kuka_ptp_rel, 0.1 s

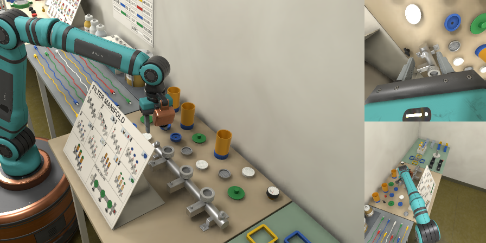R joints 21 10 90 -6 76 52, 721 -271 122, 2 -11 -99, 95 32 -1, 56. Base. Camera 716 -1250 901, 8 79 -61, 100 -6 5

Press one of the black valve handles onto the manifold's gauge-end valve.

PTP_REL {A1 -0.24, A2 0.49, A3 0.16, A4 -2.99, A5 1.64, A6 11.61}
